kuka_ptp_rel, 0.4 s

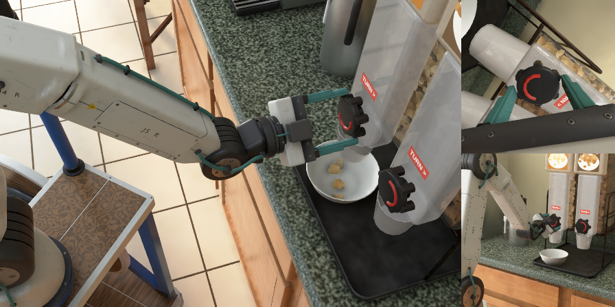R joints -44 6 133 -2 -49 41, 683 407 1144, 70 71 -1, -54 54 64, 75. Camera 762 -145 1773, -28 51 -81, 88 47 -1

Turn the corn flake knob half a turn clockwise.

PTP_REL {A1 -0.11, A2 0.01, A3 -0.04, A4 0.13, A5 0.10, A6 2.92}
GRIP(88.9)
